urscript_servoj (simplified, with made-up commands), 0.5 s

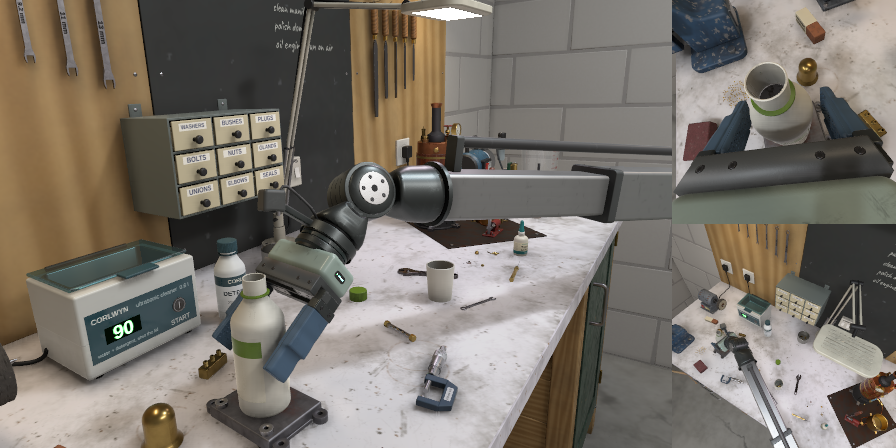R joints -59 97 253 268 22 -49 152, 601 1039 985, 14 78 -61, 98 -17 0, 84. Camera 255 1354 1244, 57 -78 -27, -81 -58 -4
servoj([-1.0305, 1.6874, 0.253, 0.268, 0.3867, -0.8475, 2.6495])
rq_move(27)

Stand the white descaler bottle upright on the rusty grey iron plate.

servoj([-0.9999, 1.7644, 0.221, 0.236, 0.3900, -0.9301, 2.6514])
